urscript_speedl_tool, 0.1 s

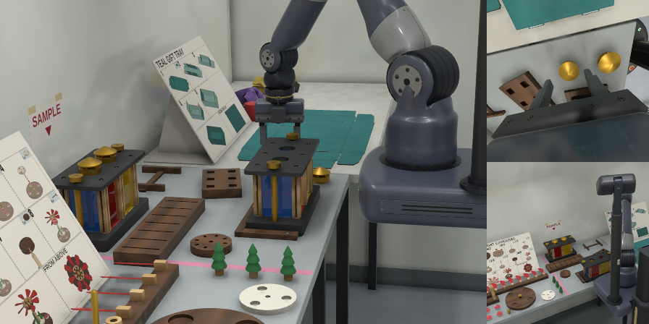R 70 546 1826, 0 100 -1, 99 0 -14, 64. Base. Camera 620, -1 30 95, 100 3 0

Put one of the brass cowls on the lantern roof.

speedl(in_tool([-0.006, 0.009, 0.032, 0.00, 0.00, 0.00]), a=5)
rq_move(107)
set_base([0.000, 0.000, 0.00])
